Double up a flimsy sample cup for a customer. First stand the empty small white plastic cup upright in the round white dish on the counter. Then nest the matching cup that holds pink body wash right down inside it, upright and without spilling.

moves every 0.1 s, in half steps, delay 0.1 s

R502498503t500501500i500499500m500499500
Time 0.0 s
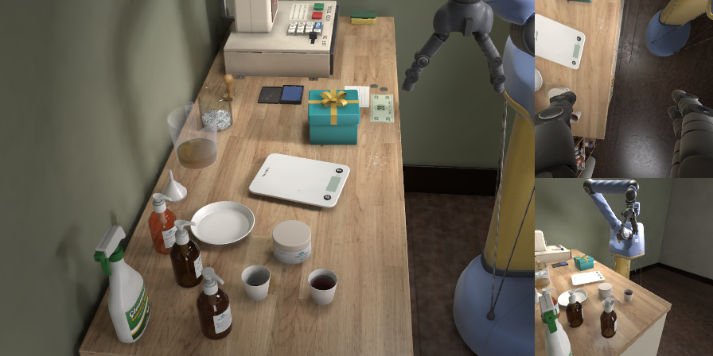C537 R594649527500600500600500496152t500408677i515590678m485590678e584558638

R497500500t500509500i500491500m500491500
R487506492t500512500i500488500m500488500
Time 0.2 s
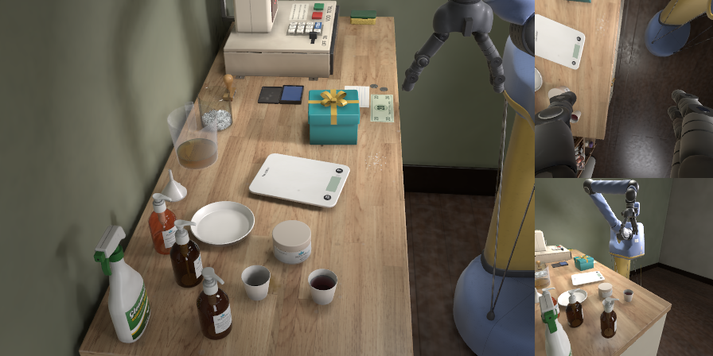C537 R594649527500600500600500496152t500409677i515589678m485589678e584558638

R470516482t500511499i500489499m500489499
R452528471t500508499i500490499m500490499
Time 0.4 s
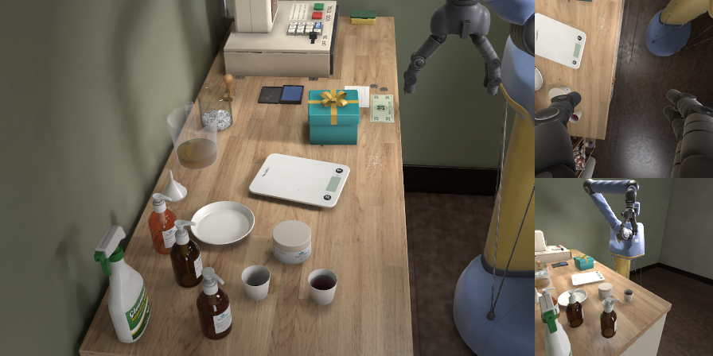C537 R592651526500600500600500496139t500418677i515580679m485580679e584558637

R436536463t500507500i500489500m500489500
R424544457t500506500i500488500m500488500
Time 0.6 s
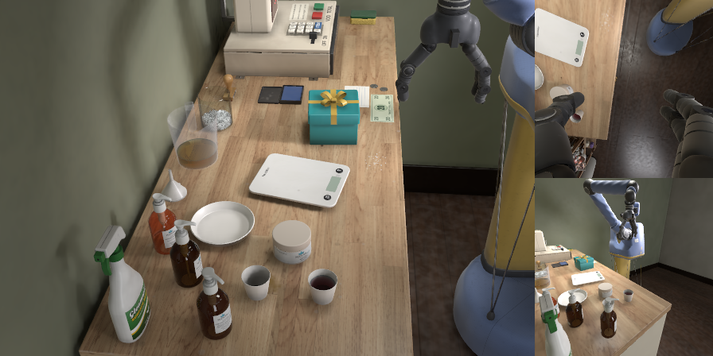C537 R586654522501600500600499496128t500423676i515574678m485574678e582559634

R420546455t500506500i500488500m500488500
R417548454t500507500i500488500m500488500
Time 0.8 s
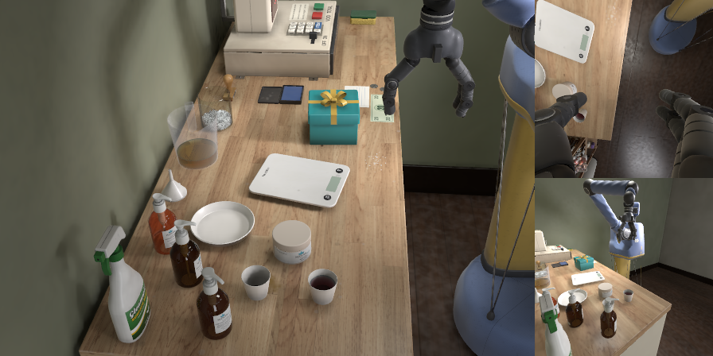C537 R577659517501600500600499496117t500427677i515566678m485566678e579561629

R416546453t500508500i500488500m500488500
R416546453t500508500i500495500m500495500
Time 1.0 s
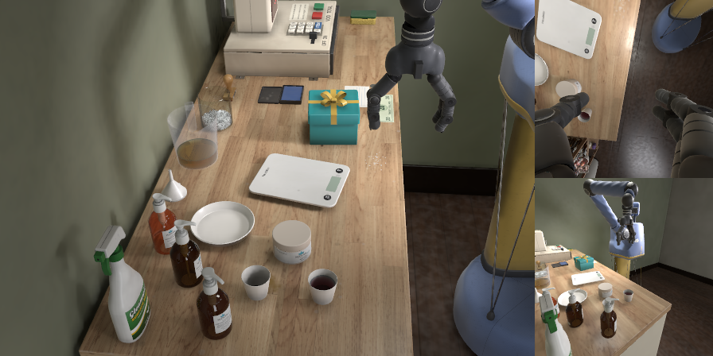C537 R568665512501600501600499496105t500431677i515559678m485559678e576563623

R416546453t500509500i500495500m500495500
R416546453t500509500i500497500m500497500
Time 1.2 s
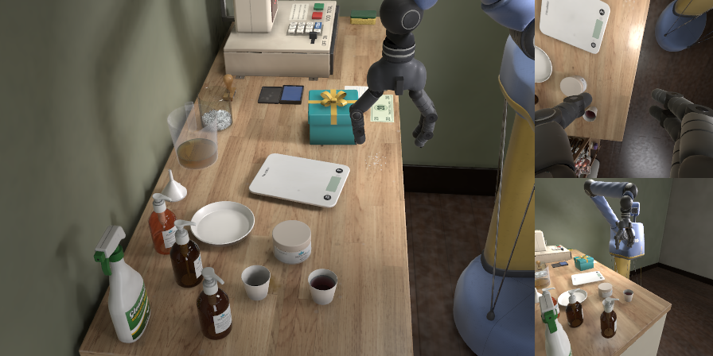C537 R559670507501600501600499496096t500436677i515555678m485555678e573565617

R417546451t500505500i500499500m500499500
R417546451t500499500i500497500m500497500
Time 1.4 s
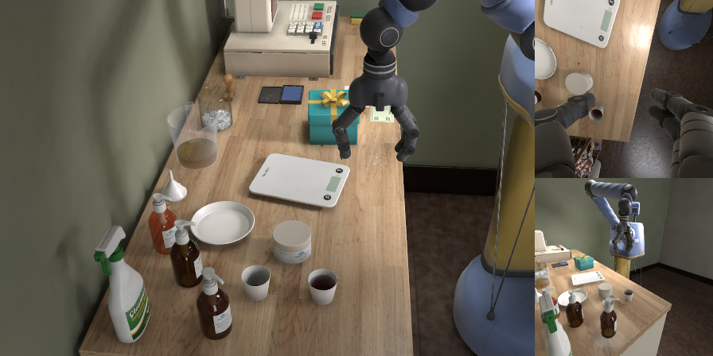C537 R550675502501600501600499496089t500442677i515553678m485553678e571568611

R416546453t500501500i500499500m500499500
R416546453t500504500
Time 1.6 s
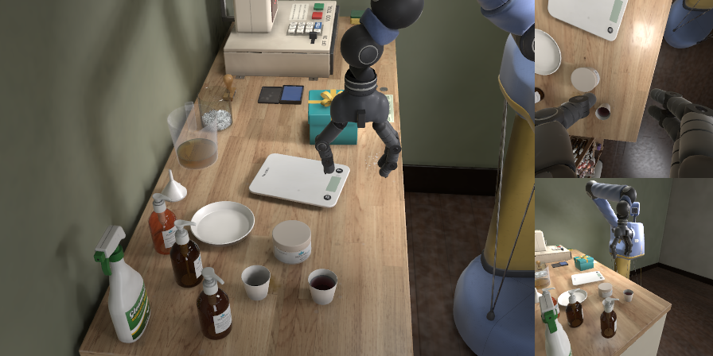C537 R541680496501600501600499496088t500441677i515552678m485552678e569571604

R416548453
R417548451t500501500i500498500m500498500
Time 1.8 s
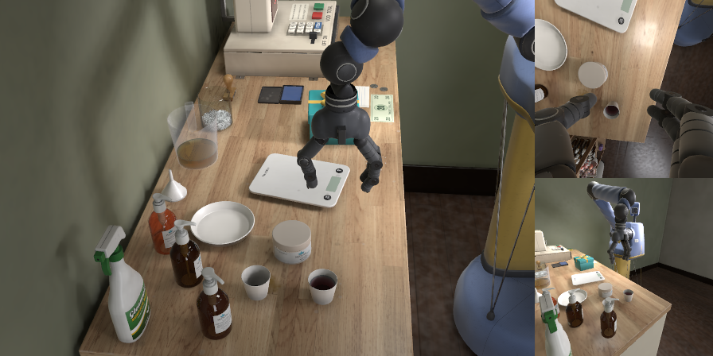C537 R532685491501600501600499496086t500444677i515552678m485552678e567574596

R417546451t500501500
R417544451t500501500i500500501m500500501
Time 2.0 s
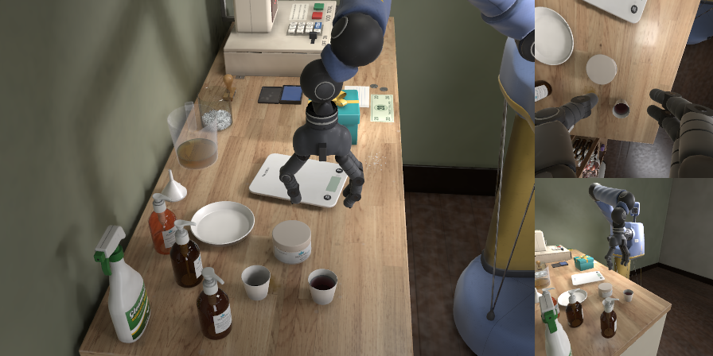C537 R522691486501600501600499496084t500445677i515551678m485551678e566577588

R417544451i500501500m500501500
R419544453t500501500
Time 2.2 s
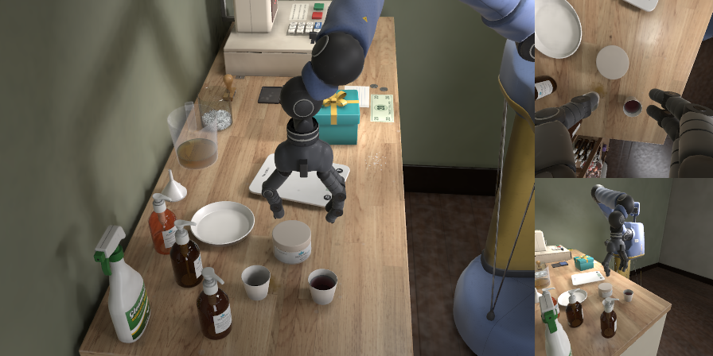C537 R513696481501600501600499496083t500446677i515551678m485551678e565581580

R422544455e503552406
R426544457e507554408
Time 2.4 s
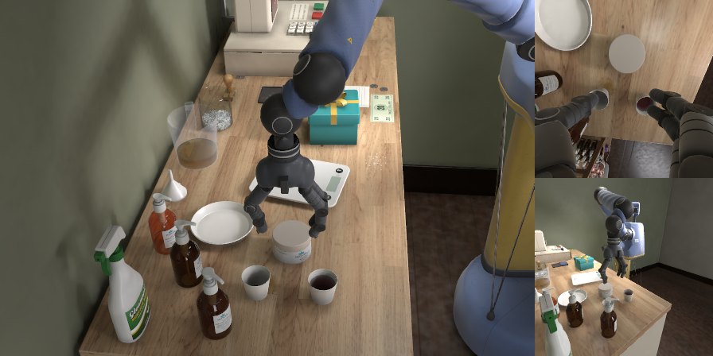C537 R504701476501600501600499496083t500446677i515552678m485552678e565586571

R433544460e502566414
R445550469
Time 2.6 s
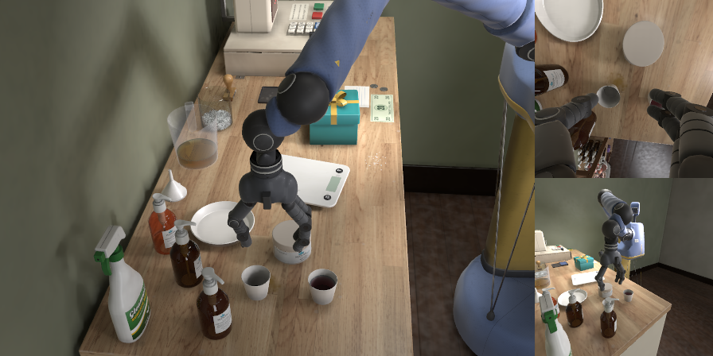C537 R496706471501600501600499496083t500446677i515552678m485552678e567591561

R459554478
R477544489
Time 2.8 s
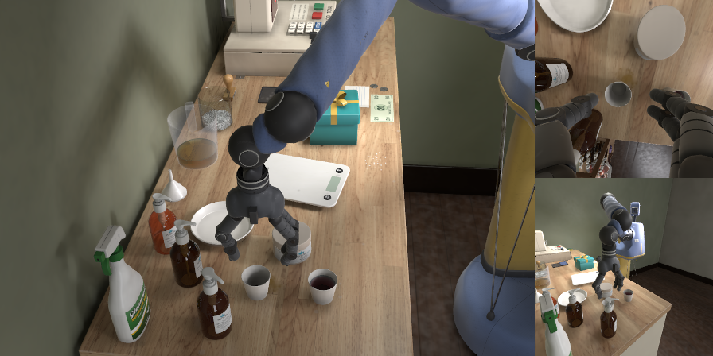C537 R491712468501600501600499496083t500446677i515552678m485552678e566597554

R494526495
R504508499
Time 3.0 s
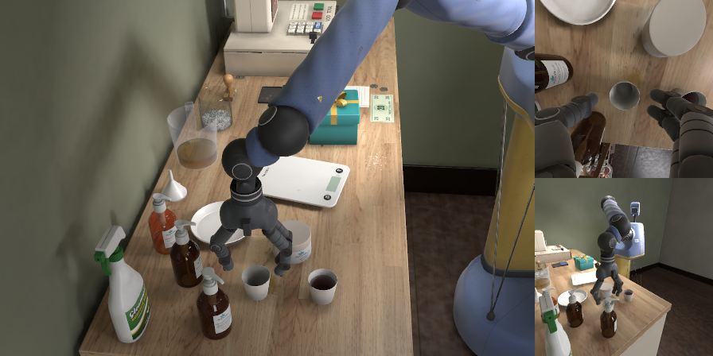C537 R488717467501600501600499496083t500446677i515552678m485552678e565602551

hold
R504496502
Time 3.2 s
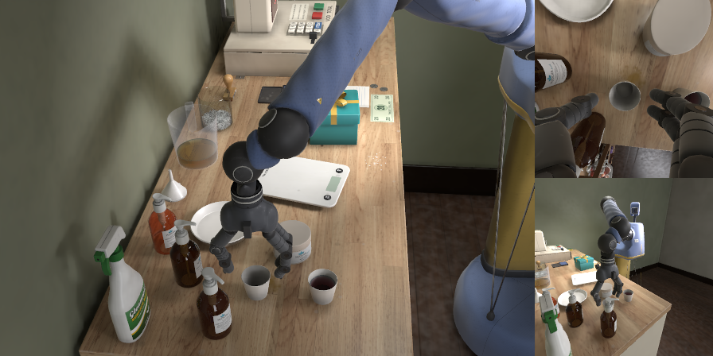C537 R488718466500600500600500496083t500446677i515552678m485552678e565603551

hold
hold
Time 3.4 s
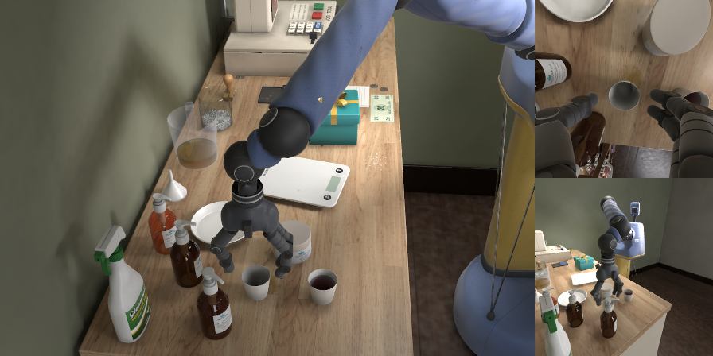C537 R489718466500600500600500496083t500446677i515552678m485552678e565603552

hold
R505494504
R506492505
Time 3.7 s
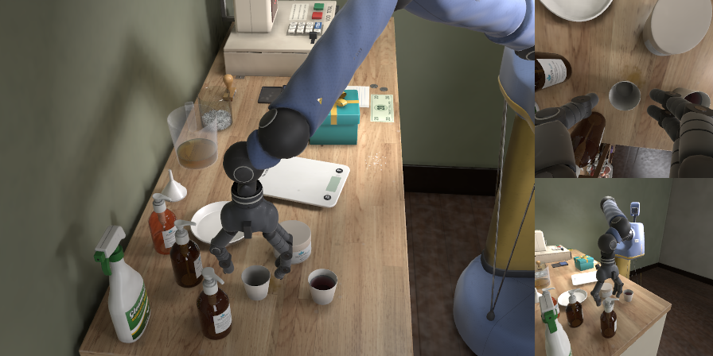C537 R488718466500600500600500496083t500446677i515552678m485552678e565603552

hold
hold
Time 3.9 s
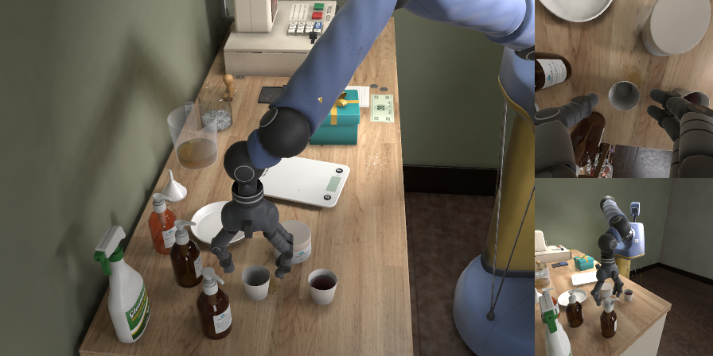C537 R489718467500600500600500496083t500446677i515552678m485552678e565602552

hold
R501504502t500503500i500497500m500497500
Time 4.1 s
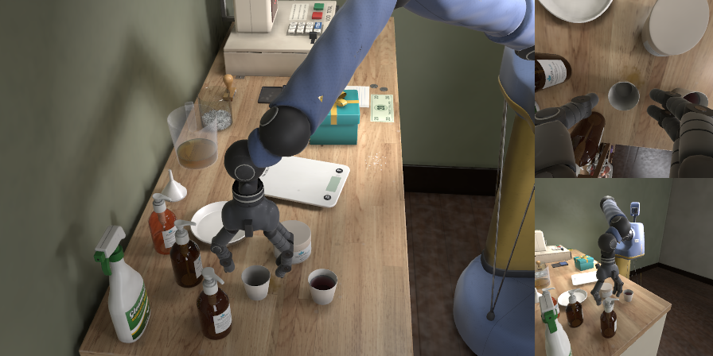C537 R489717467500600500600500496083t500446677i515552678m485552678e565602552

R503512500t500505500i500495500m500495500
R504524502t500505500i500495500m500495500
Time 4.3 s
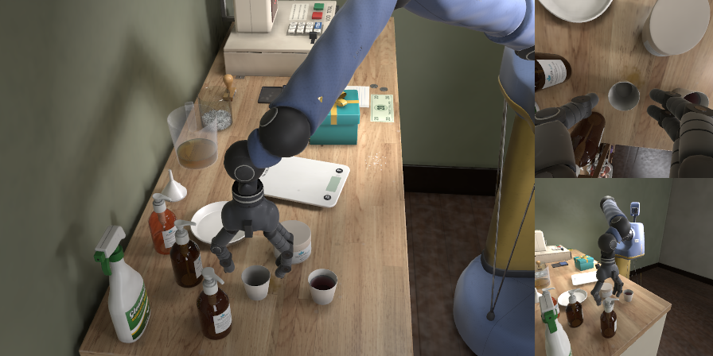C537 R489718467500600500600500496082t500447677i515552678m485552678e565603552

R504532502t500505500i500495500m500495500
R502530503t500500499i500499500m500499500
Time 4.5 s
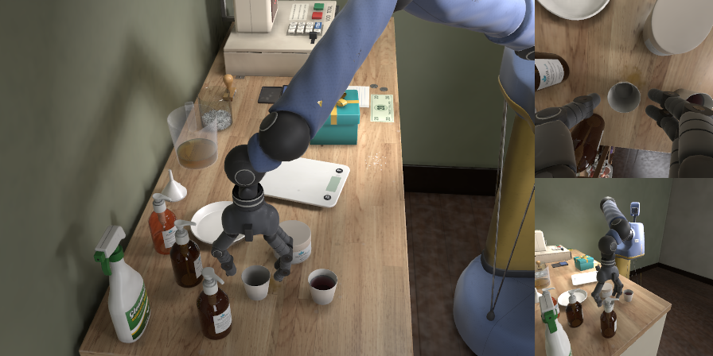C537 R489721466500600500600500496076t500450677i515548678m485548678e564604552

R501520502t500503500i500498500m500498500
Rt500503500i500497500m500497500
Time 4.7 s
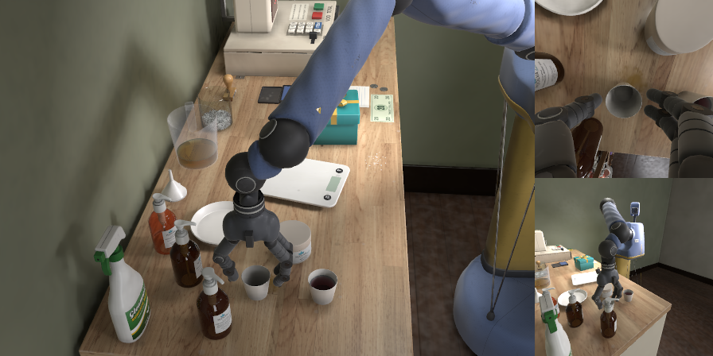C537 R489725466500600500600500496072t500452677i515546678m485546678e563606552

R504498502t500503500i500498500m500498500
Ri500498500m500498500
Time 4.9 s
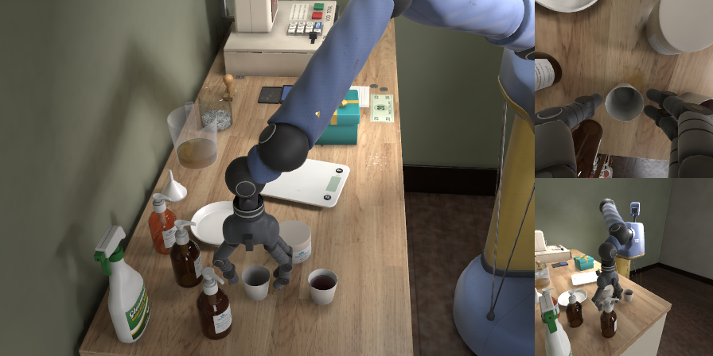C537 R489726466500600500600500496070t500453677i515546678m485546678e563607551

hold
Rt500504500i500496500m500496500
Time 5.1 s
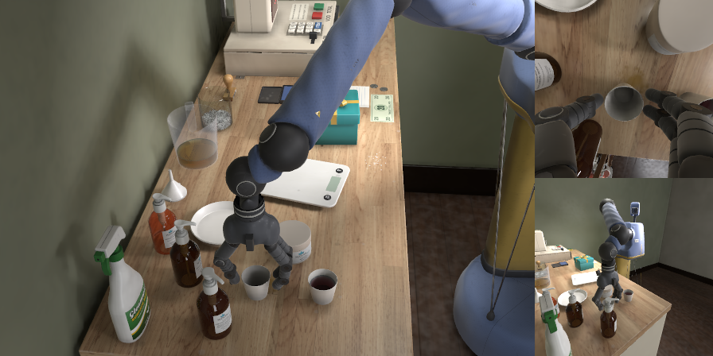C537 R489726466500600500600500496067t500455676i515544678m485544678e563607552

Rt500512500i500488500m500488500
Ri500488500m500488500
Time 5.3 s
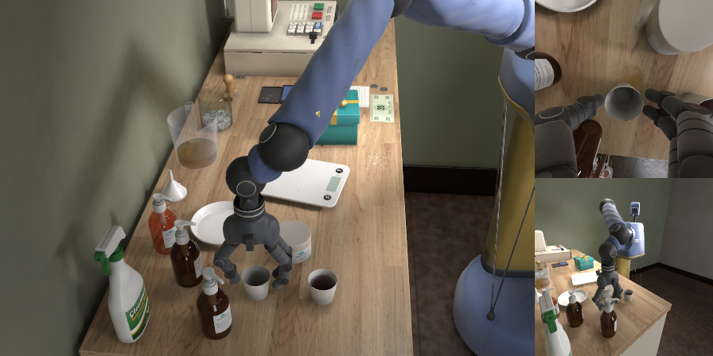C537 R489726466500600500600500496063t500456676i515542678m485542678e563607552

Rt500502500i500497500m500497500
Rt500501499i500499499m500499499
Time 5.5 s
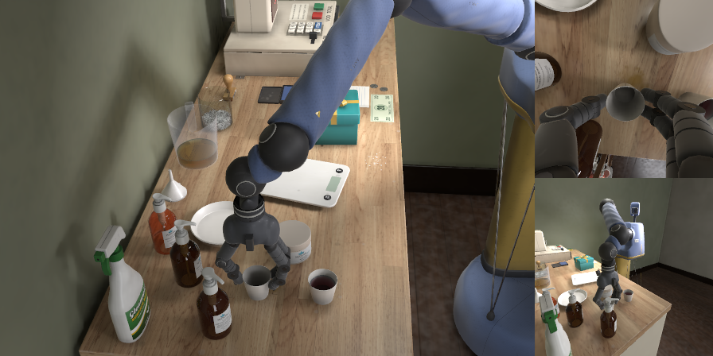C537 R489726466500600500600500496051t500462677i515536679m485536678e563607552

hold
Rt500504500i500497500m500497500
Ri500497500m500497500
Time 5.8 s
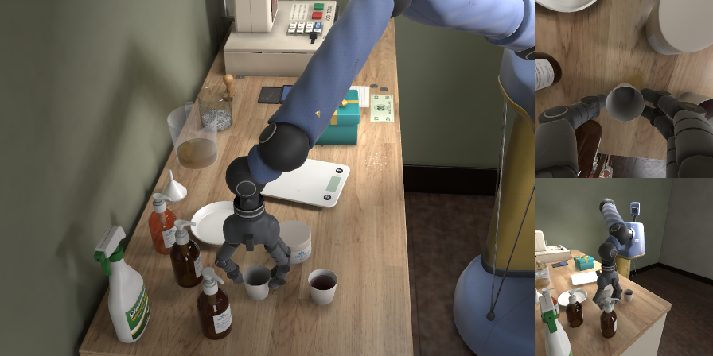C537 R489726466500600500600500496051t500462676i515536678m485536678e563607552

hold
hold
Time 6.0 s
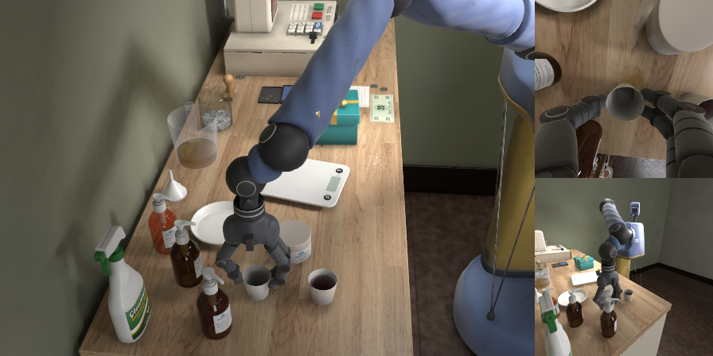C537 R489726466500600500600500496050t500463677i515536678m485535678e563607552

hold
R502484503
R502470503
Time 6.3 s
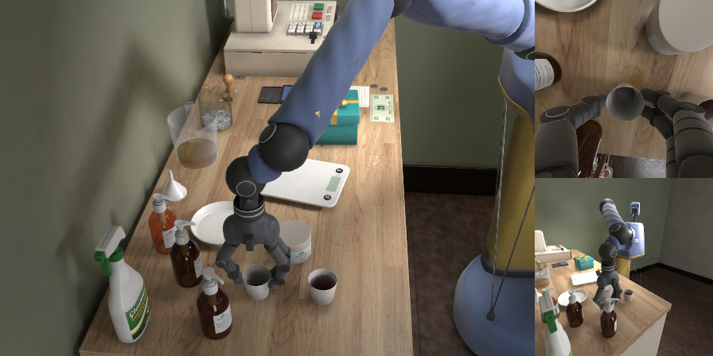C537 R489726466500600500600500496050t500463677i515536678m485535678e563607552

R503448508
R502436516
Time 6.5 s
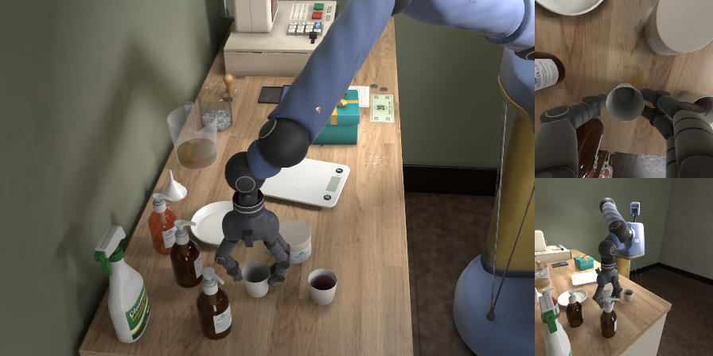C537 R489722466500600500600500496050t500463677i515536678m485535678e563605552

R498438534
R494450556
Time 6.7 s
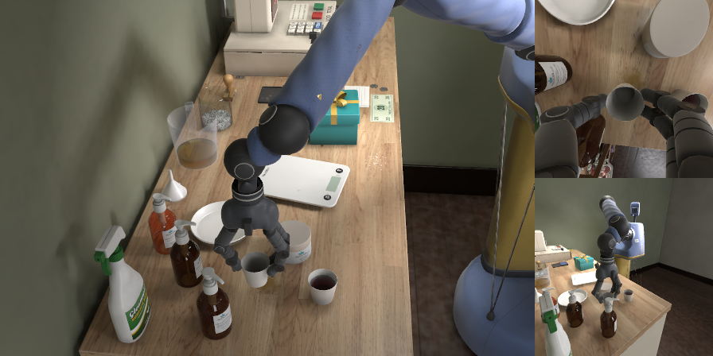C537 R488716468500600499600500496050t500463677i515536678m485535678e564602554

R489468580
R485484595
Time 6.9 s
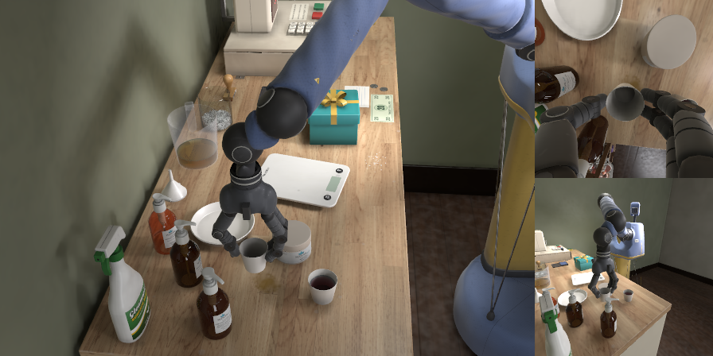C537 R488711475500600499600500496050t500463677i515536678m485535678e564598559

R480492604
R471494603
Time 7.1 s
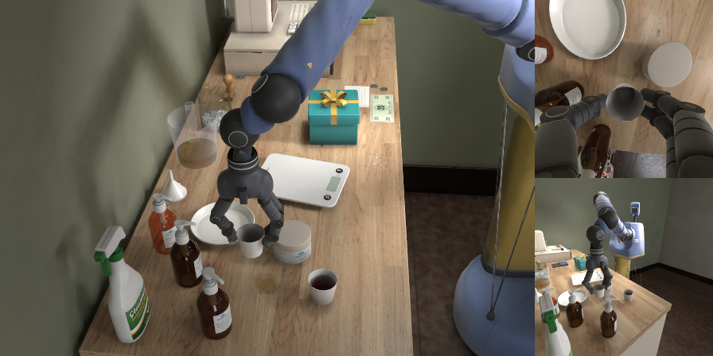C537 R486711485500600499600500496050t500463677i515536678m485535678e561595568

R462494597
R453494591
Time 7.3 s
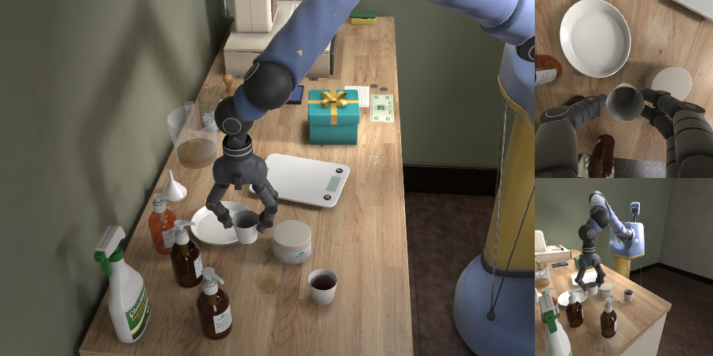C537 R482711496500600499600500496050t500463677i515536678m485535678e559593577

R445496587
R444500583
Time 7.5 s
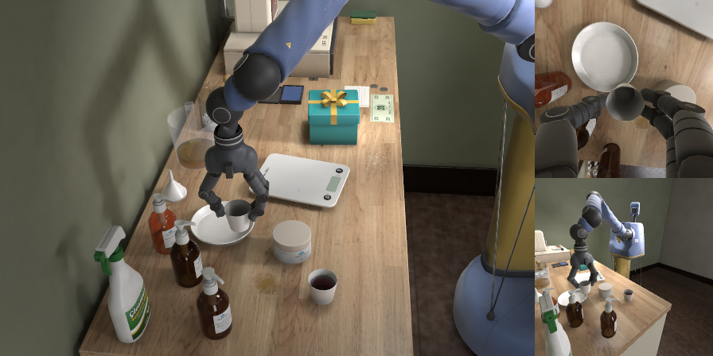C537 R477711505500600499600500496050t500463677i515536678m485535678e557593583

R452514567
R467526549
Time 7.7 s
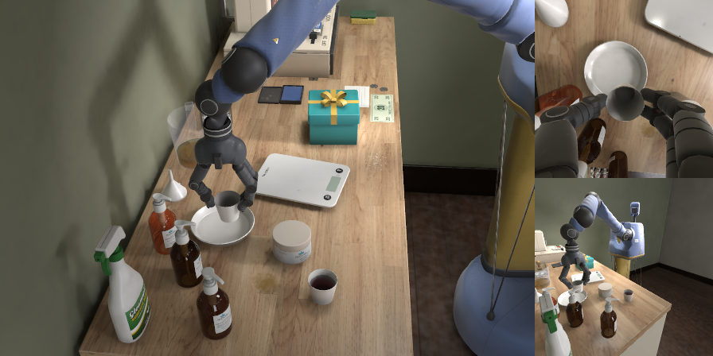C537 R471711513500600499600499496050t500463677i515536678m485535678e556594587

R481530529
R495524514
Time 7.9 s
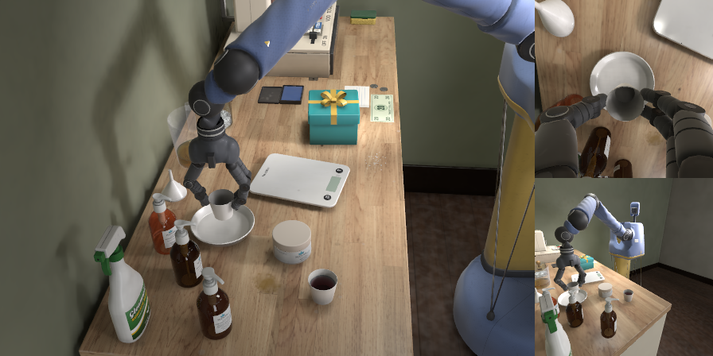C537 R467715518501600499600499496050t500463677i515536678m485535678e554596589

R502512506
hold
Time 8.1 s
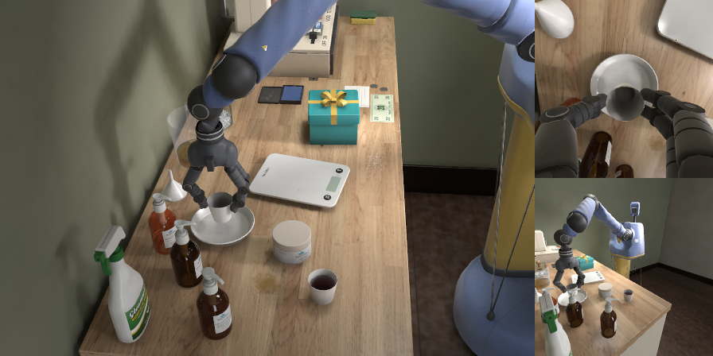C537 R467718518501600500600499496050t500463677i515536678m485535678e553598589

hold
R504496502
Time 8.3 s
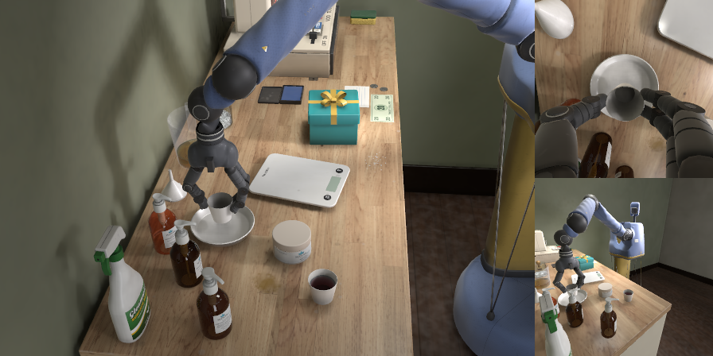C537 R467718518500600500600500496050t500463677i515536678m485535678e553598589

R504498502
R504506502
R502514503
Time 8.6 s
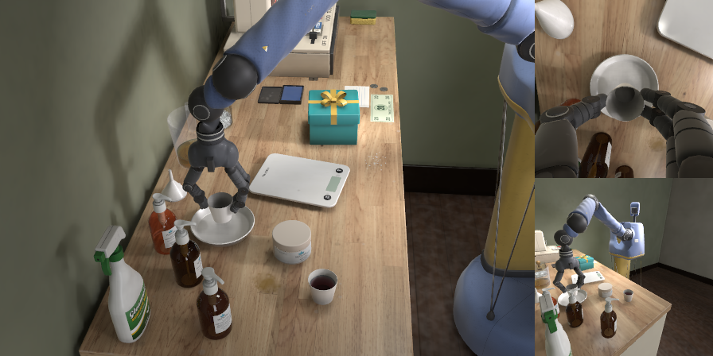C537 R467718518500600500600500496050t500463677i515536678m485535678e553598589

R502524503
R502528503
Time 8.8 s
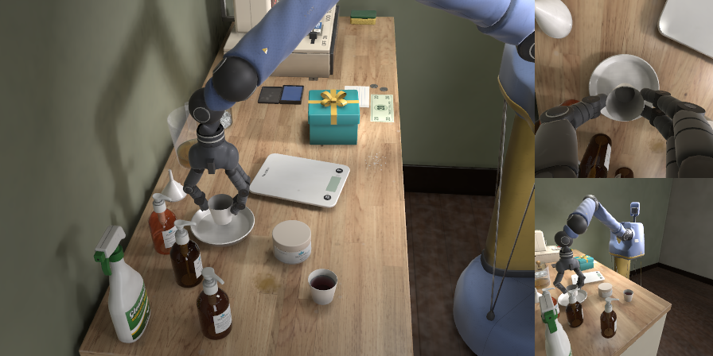C537 R467720518500600500600500496050t500463677i515536678m485535678e552599589

R504524502
R504514502
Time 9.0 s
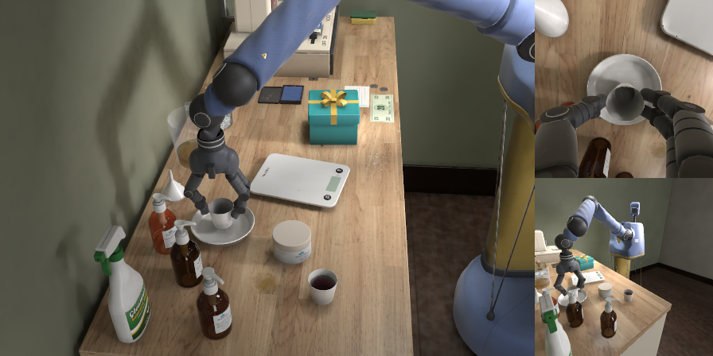C537 R467723519500600500600500496050t500463677i515536678m485535678e551601589

hold
hold
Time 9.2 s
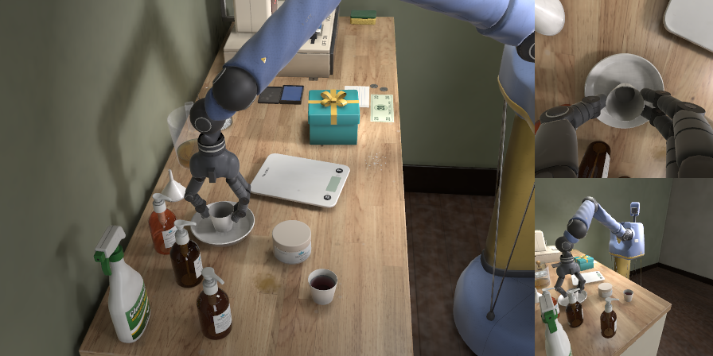C537 R467725518500600500600500496050t500463677i515536678m485535678e551602590

hold
hold
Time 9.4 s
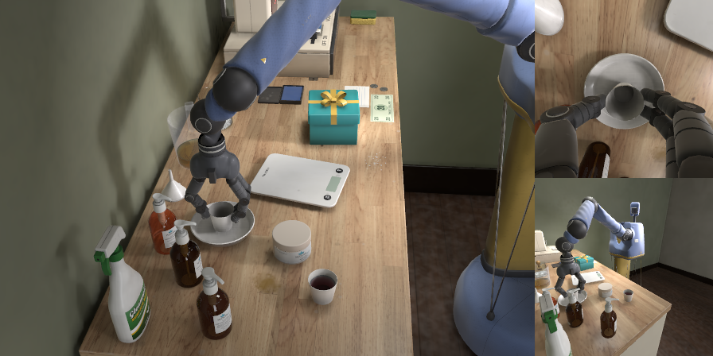C537 R467726519500600500600500496049t500463677i515536678m485534678e551602590

Ri500498500m500499500
Rt500501500i500499500m500499500
R501494502t500499500i500501500m500501500
R503490500t500498500i500502500m500502500
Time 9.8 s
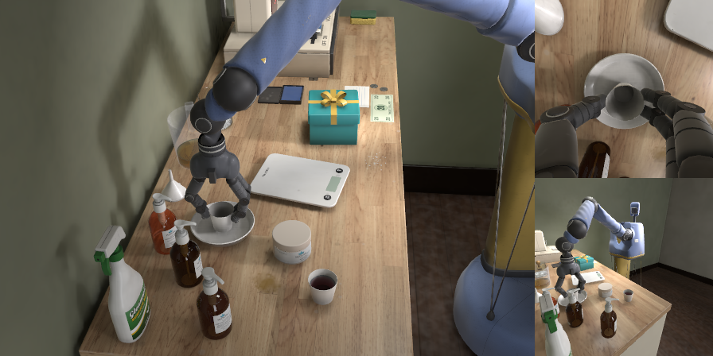C537 R467726518500600500600500496050t500463677i515536678m485535678e551602590

R504480502t500496500i500504500m500504500
R504466502t500495500i500505500m500505500
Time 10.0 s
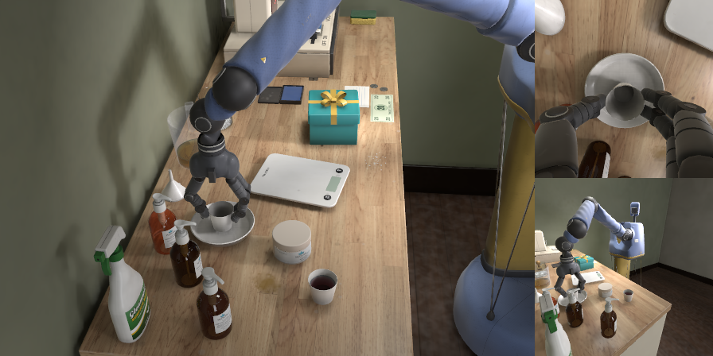C537 R467725518500600500600500496052t500462677i515537678m485536678e551602589

R509444498t500489500i500511500m500512500
R517428490t500487500i500513500m500514500
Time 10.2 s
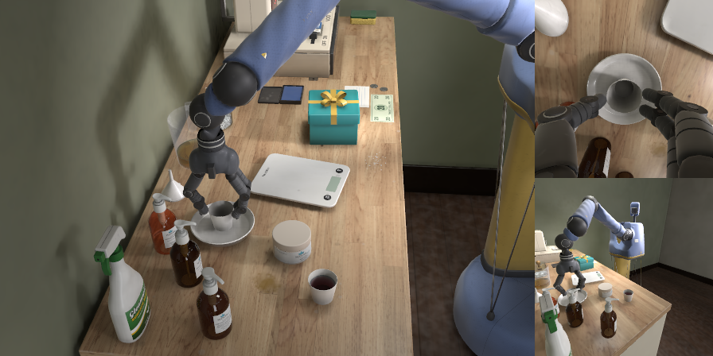C537 R467721518500600500600500496058t500458677i515540678m485539678e551600590

R534432472
R551450455
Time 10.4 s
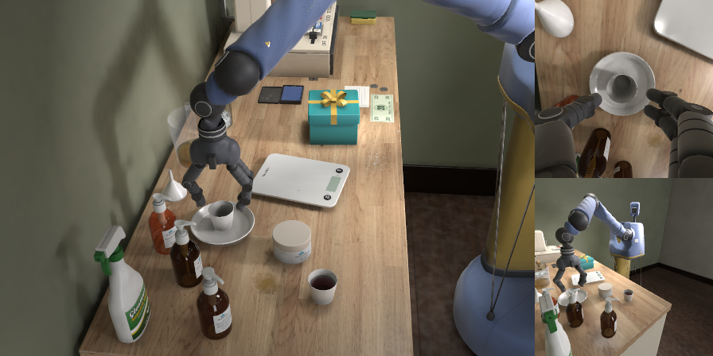C537 R469713517500600500600500496076t500450677i515549678m485548678e554596590

R565474437
R577492429
